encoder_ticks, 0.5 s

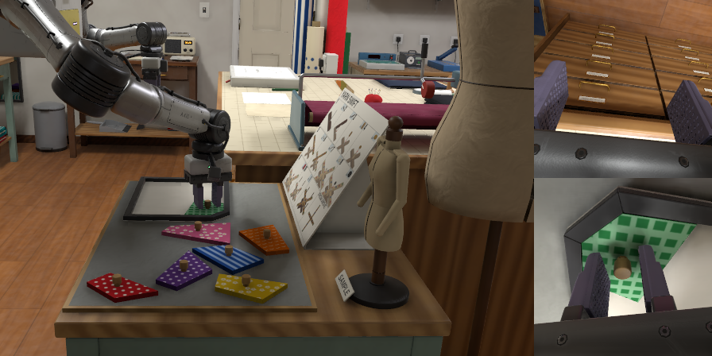R joints 56 51 -89 103 62 -70 -53, 441 -272 39, 0 0 -100, -94 -34 0, 30. L joints -30 60 14 144 60 -100 40, 243 378 180, 0 0 -100, 0 100 0, 94. Torso joints 425. Base. Camera 474 -1484 482, 8 95 -30, 100 -7 4
2680,2633,1031,3221,2755,1251,1441,30,1708,2734,2212,3684,2731,911,2499,94,425,0,0,2048

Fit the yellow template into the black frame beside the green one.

2700,2659,1044,3251,2775,1228,1434,31,1708,2734,2211,3685,2731,911,2499,94,425,0,0,2048
